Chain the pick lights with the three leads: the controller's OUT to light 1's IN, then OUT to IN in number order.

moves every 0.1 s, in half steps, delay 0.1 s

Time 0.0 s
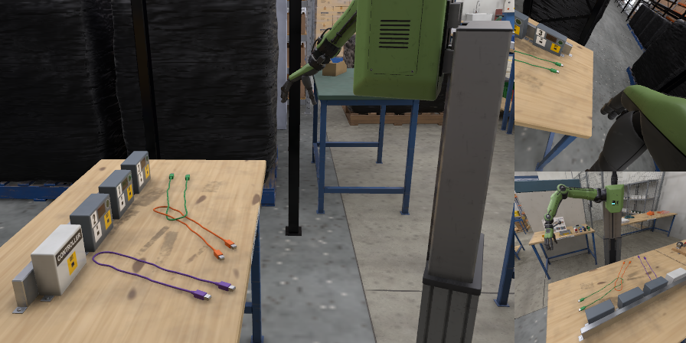C521 R535593688500600500409500541096t515488623i521606624m504606625r487607622e592499635

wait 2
Ri501500500r500489501
Ri502500500m501500500r500458494
Rm502500500r502436467
Rm502500500r503447447
Ri501500500r502475456
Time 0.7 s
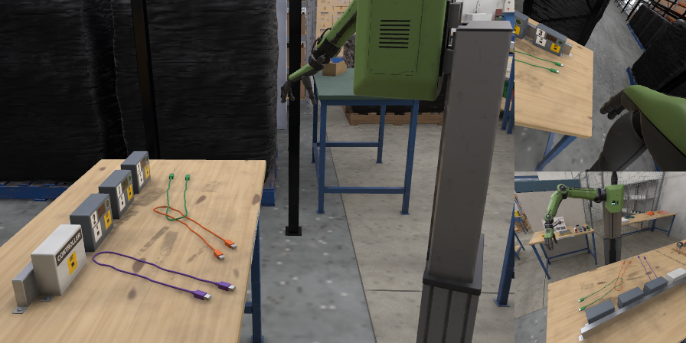C521 R535593688500600500409500541096t515488623i523605624m505606625r488565615e592499635

Rr501495477
Rr500499493
Rt500501500i500499500m500499500r500500495
R509516482498498501500t500509501i500488501m500491500r500501496
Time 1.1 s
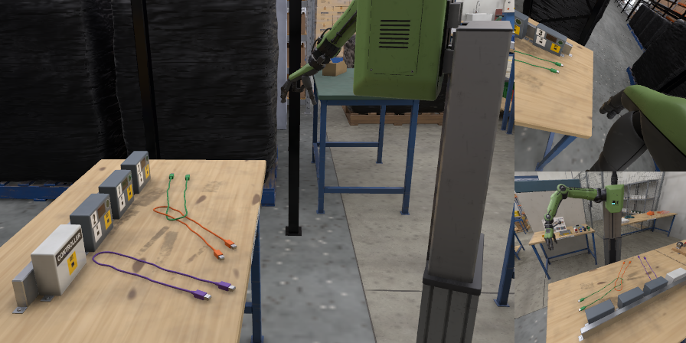C521 R535593688500600500409500542096t515488623i524605624m506606625r490539569e592499635

R521542455496494502500t500511501i500485501m500488500
R531562434495492503500t500515501i500486501m500488500
R536566427493492504500t500512500i500489500m500488500
R538566421493494504500t500513500i500489500m500488500
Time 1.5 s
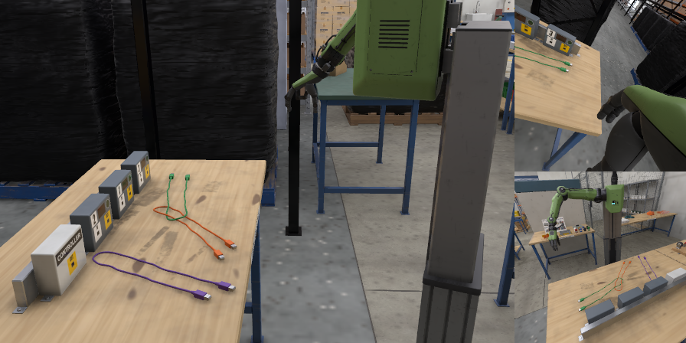C521 R539603677499600497407500538075t515501624i524590626m506594625r490540566e601505635

R537566420496494505500t500514500i500490500m500488500
R539566419497496504500t500513500i500489500m500488500
R540562418496496502500t500511500i500489500m500488500
R541560415496498502500t500508500i500494500m500489500
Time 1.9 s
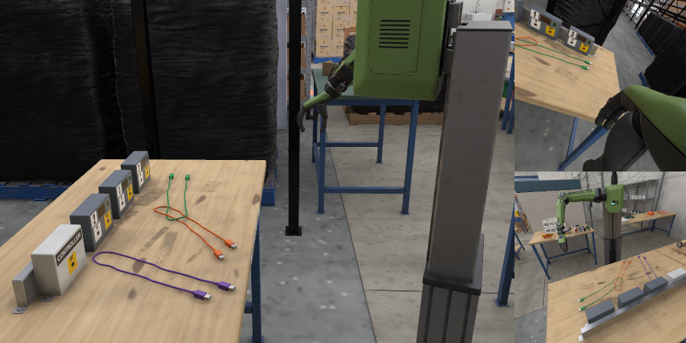C521 R548617660496600494406498534046t515517624i524577626m506579625r490540566e614516632

R541556415t500502500i500496500m500495500
R541554415t500502500m500497500
R542552412499502498500t500504499i500495499m500497499
R546548410t501516496i499490498m500491497r500500497
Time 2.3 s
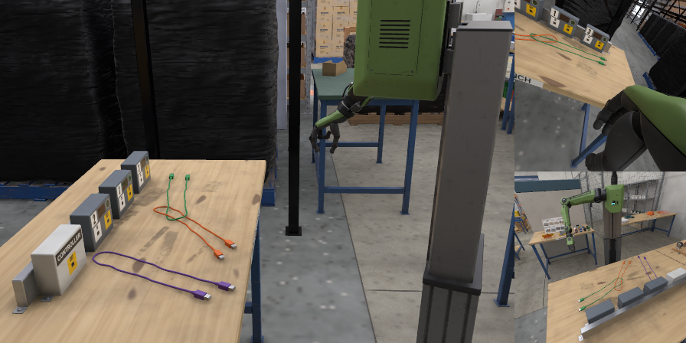C521 R555628644495600493406498534035t515521624i524571626m506571625r490540566e624524627

R546544410498504496500t500505499i500497499m500497499r500500499
R547542410500506496500t500497501i500503501m500502501r500500501
R547540410502506495500i501506501r500500502
R548536411501506493500r500500501
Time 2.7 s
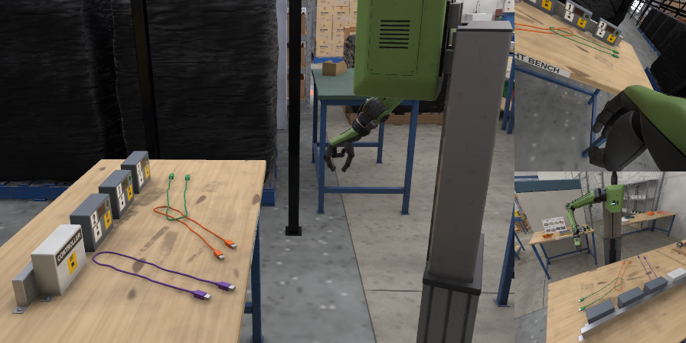C521 R567640622498600493407500537026t515527624i523568625m506568625r490540566e641539611

R549532413498508492500
R535522438499506494500
R516508474
hold
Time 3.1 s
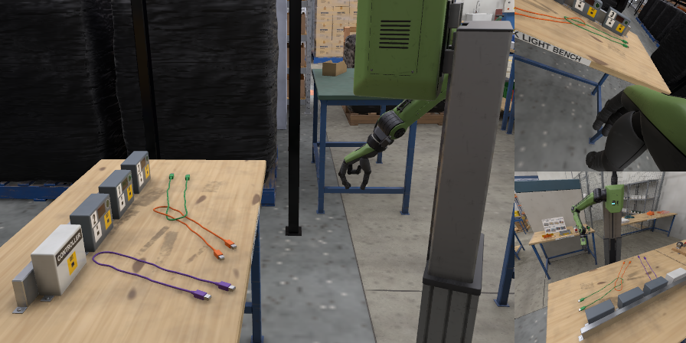C521 R575645607502600493409504541031t515523624i524570625m506570625r490540566e649545599

hold
hold
hold
R501498497
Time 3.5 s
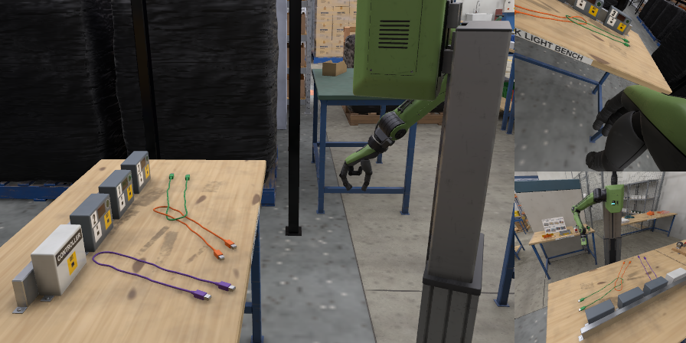C521 R575646607502600493409505541031t515523624i524570625m506570625r490540566e649545599

hold
hold
hold
B500500502
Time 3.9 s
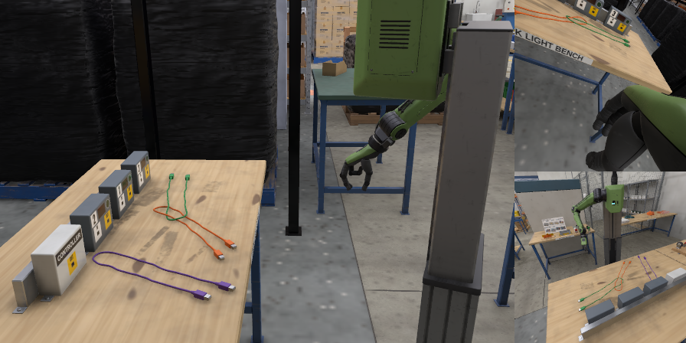C521 R575646607502600493409505541031t515523624i524570625m506570625r490540566e649545599

B501500507
B502500514
B503500521
B503500528
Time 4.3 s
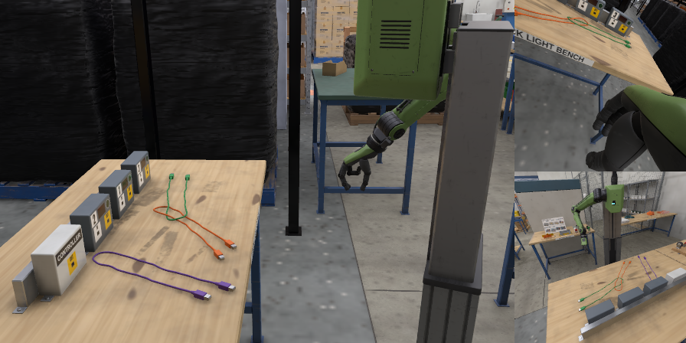C521 R573646607502600493408505540031t515523624i524570625m506570625r490540566e647545601

B504500534
B505500540
B507500547
B507500553
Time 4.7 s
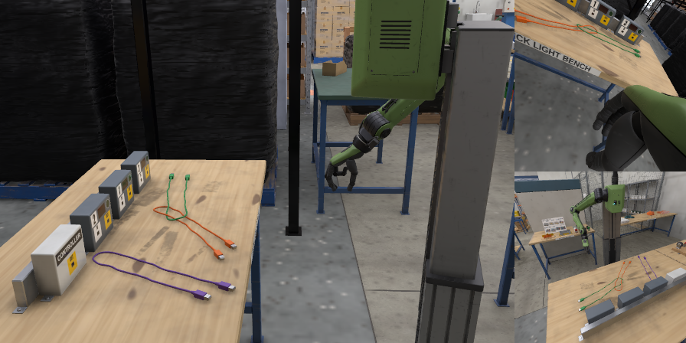C521 R560646606503600493404505529031t515523624i524570625m506570625r490540566e631545609

B508500557
B508500562
R500498498 B509501567
B509501571
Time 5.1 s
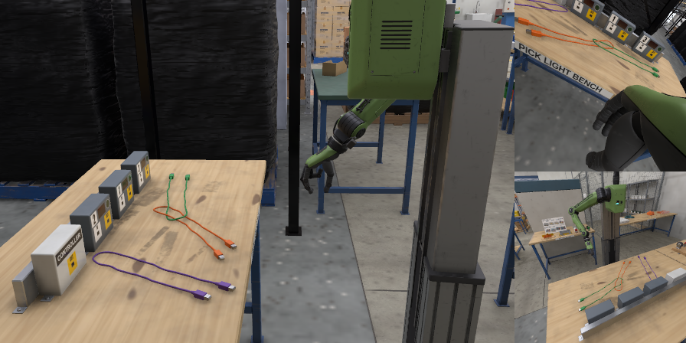C521 R539646601504600494401505511031t515523624i524570625m506570625r490540566e608545617

B510501574
B510501577
B510501580
B511501582
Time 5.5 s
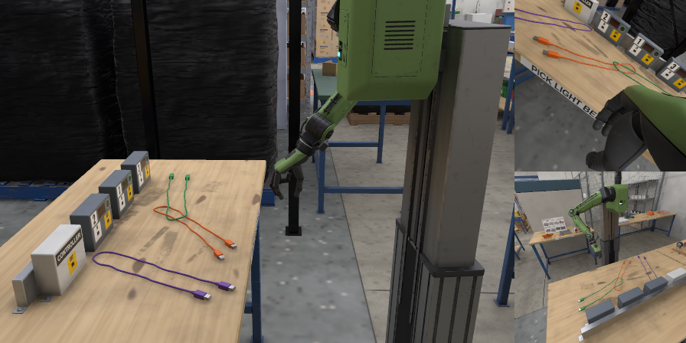C521 R518645591506600495400505492031t515523624i524570625m506570625r490540566e585545620

B511501584
B511501585
B511501586
B511501585
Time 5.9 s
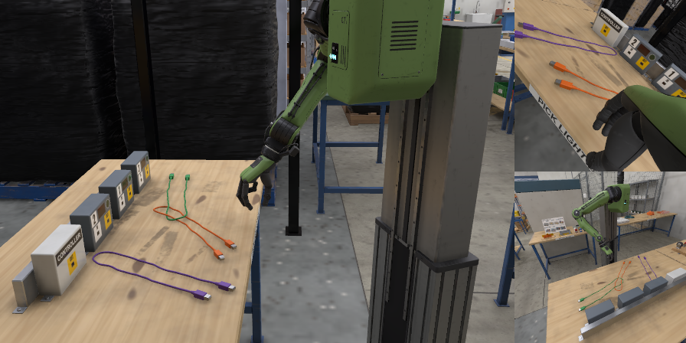C521 R491645571507600496407505464031t515523624i524570625m506570625r490540566e544545617

B511501584
B511501582
B511501581
B511501579
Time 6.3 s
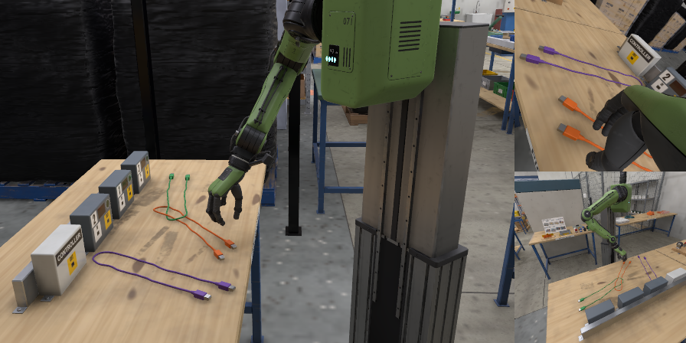C521 R473645547508600498419505442031t515523624i524570625m506570625r490540566e513545605

B510501576
B509501572
B509501569
B508501564
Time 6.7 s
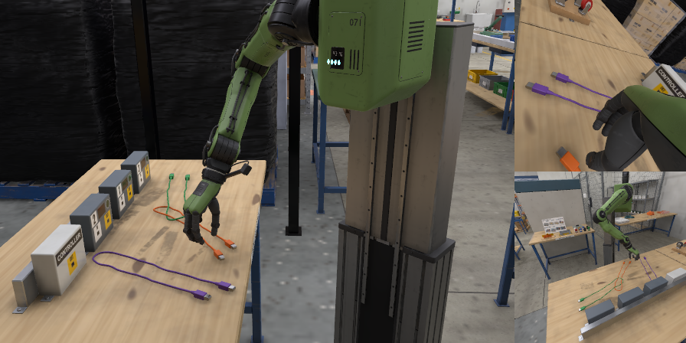C521 R463645522508600500434505425031t515523624i524570625m506570625r490540566e489545588

B508501559
B507501554
B506501549
B505501543
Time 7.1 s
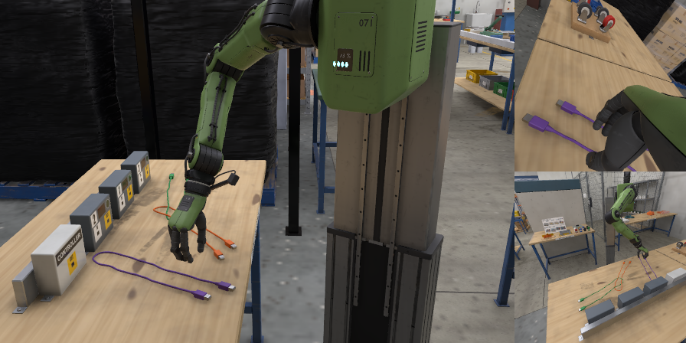C521 R459645503508600501447505416031t515523624i524570625m506570625r490540566e477545575

B505501537
R501500502 B504501530
B503501524
B502501517
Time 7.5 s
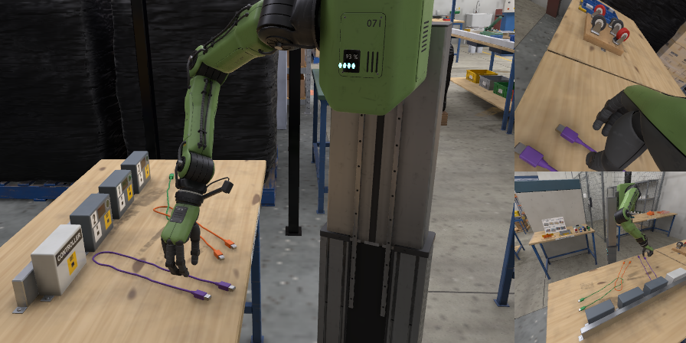C521 R458645490507600502457505410031t515523624i524570625m506570625r490540566e467545563

B501501511
hold
hold
R503504501 B500500500
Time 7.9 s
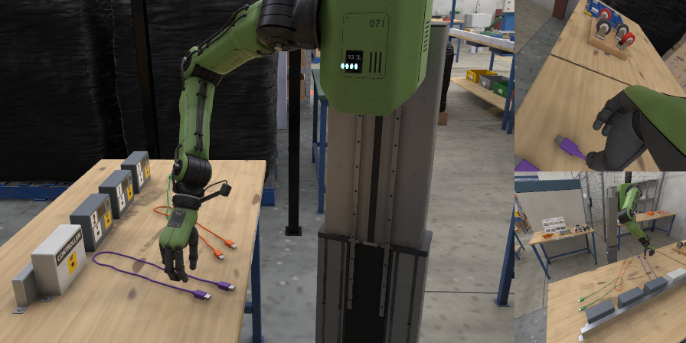C521 R458646486507600502460505409031t515523624i524570625m506570625r490540566e465545559

R518522495494508501500
R531542491489516501500
R531550491487516502500
R522548495490512503500
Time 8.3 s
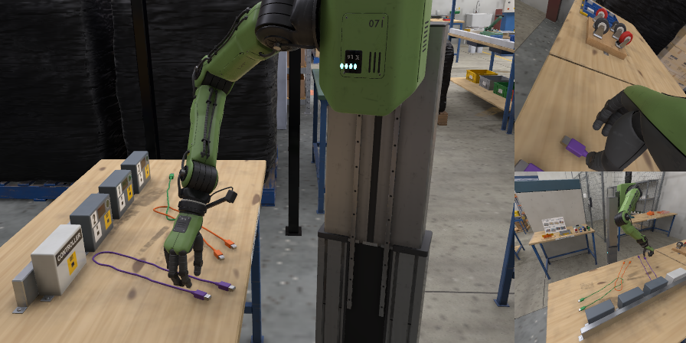C521 R461650485507600498454501411031t515523624i524570625m506570625r490540566e475553562

R510540497
R502530499496504502500
R499516498
R499508503
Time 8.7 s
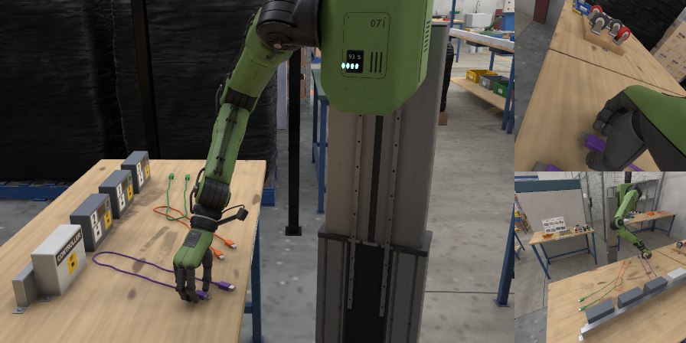C521 R464659484505600492449496414032t514522624i524570625m506570625r490540566e488563561

R499508503501500502500t501501500
hold
hold
R498502501500500500500t501503500i500496500m500496500
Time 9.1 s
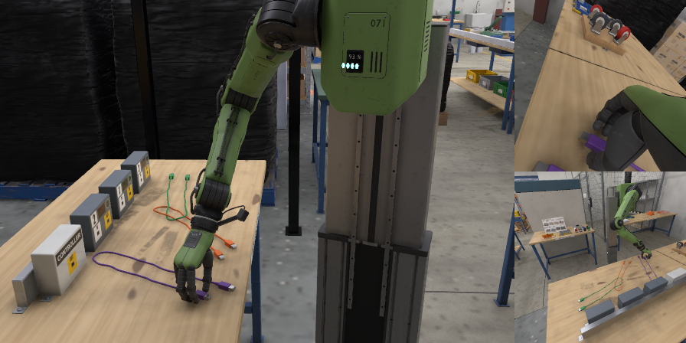C521 R465659484505600493449496414031t515524624i524570625m506570625r490540566e488563561

R498498501i500495500m500495500
R500498500t500504500m500495500
Ri500495500m500495500
Rt500503500i500495500m500495500
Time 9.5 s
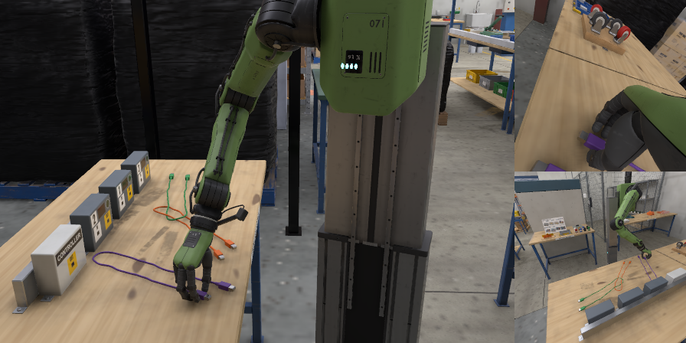C521 R464658484505600493450497414024t515527624i524566625m506565625r490540566e487562561

Rt500503500i500495500m500495500
Rt500503500i500495500m500495500
Rt500503500i500495500m500495500
Rt500504500i500495500m500495500
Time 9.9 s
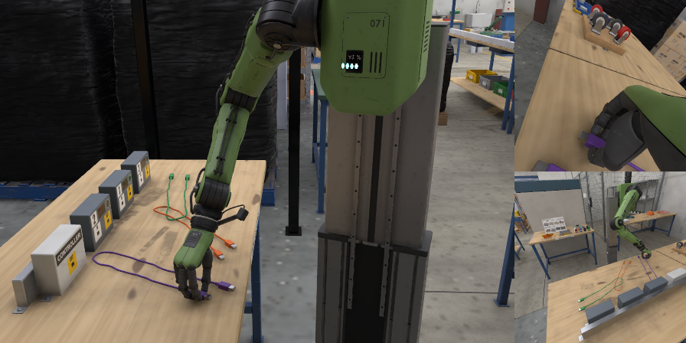C521 R465658484505600493450496414015t515530624i524560625m506560626r490540566e487562561

Rt499500500i500499500m500499499
Rt501511497i499495498m500495497r500500499
Rt502521493i498491496m500491495r500500497
Rt503528488i497487494m499487493
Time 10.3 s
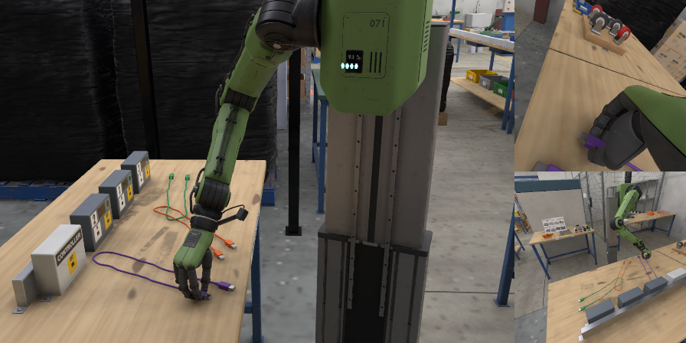C521 R464658484505600493450496414012t515531624i524557625m506558625r490540566e487562561

Rt503527489r500500497
R500496500500498500500t503527489i497486494m499486493r500500497
R499478498501498497500
R493460495504500495500m500486494r500500497
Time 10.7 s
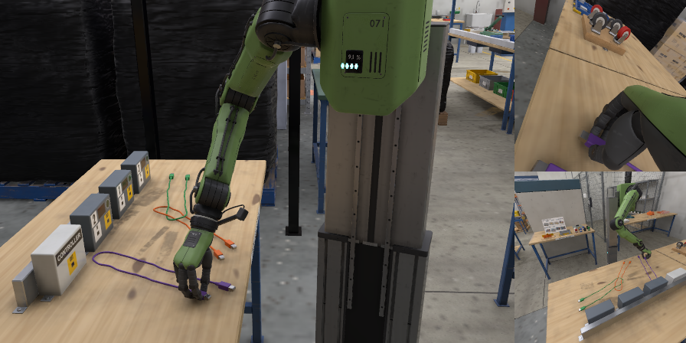C521 R464658484505600493450496414010t516532624i524558625m505558625r490540562e487562561

R476452483511512495500r500501497
R460450475515530494500
R451464474514544497500i497486495m499486493r500501497
R447482480512552501500
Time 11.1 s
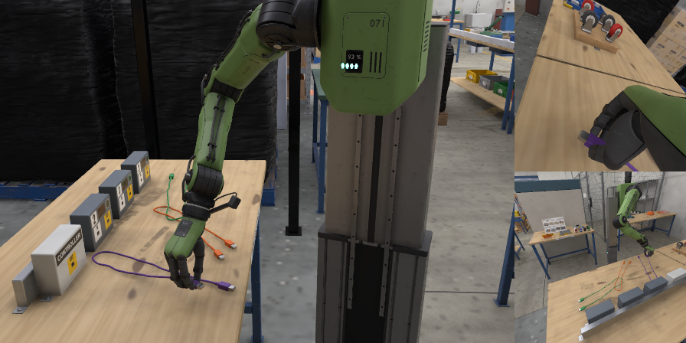C521 R460649481509600499441504419010t516532624i524557625m507557626r490541559e476555561

R448494486510556502500
R450498490508558503500r500501499
R451500492505558502500
R453500491504558503500
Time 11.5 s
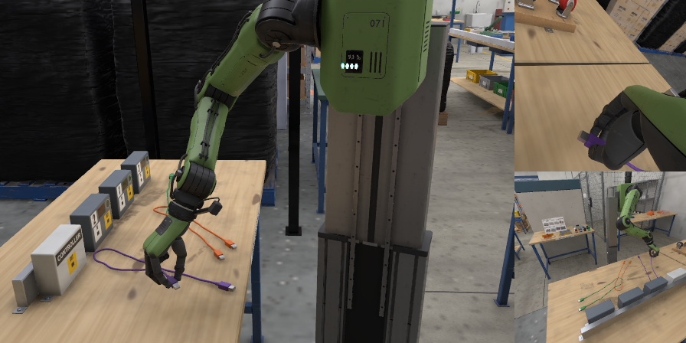C521 R448646478509600503411509455010t516532624i524557625m507557626r490542556e474563554

R453498491502558504500
R453498492502558504500
R454496494502556504500
R455494496503556505500
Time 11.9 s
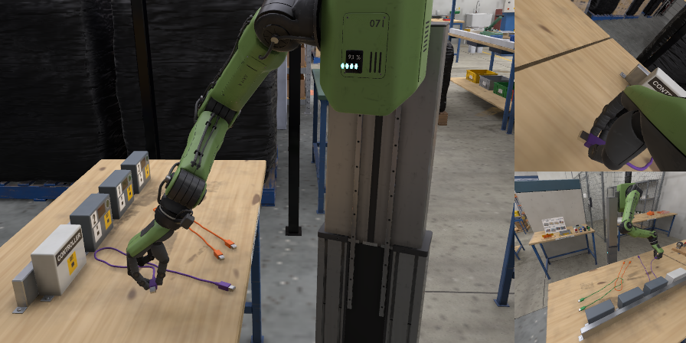C521 R438646477508600500400508496010t516532624i524557625m507557626r490542556e475572545

R457494495501558506500
R460494496501558506500
R460492496501556506500
R460492496502556508500
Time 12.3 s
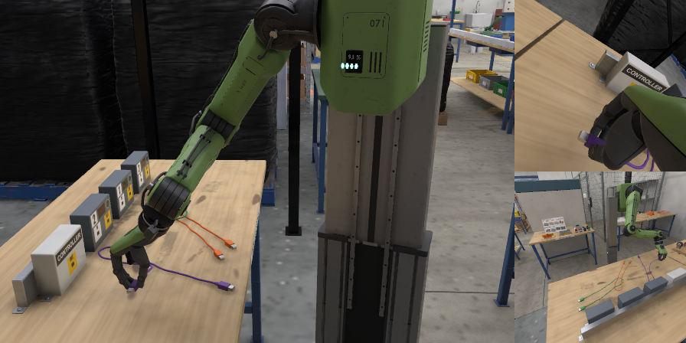C521 R429645475503600499408504539010t516532624i524557625m507557626r490542556e474578533

R461492498502556508500
R462490497502558508500
R464490496502556508500
R464488496503556510500
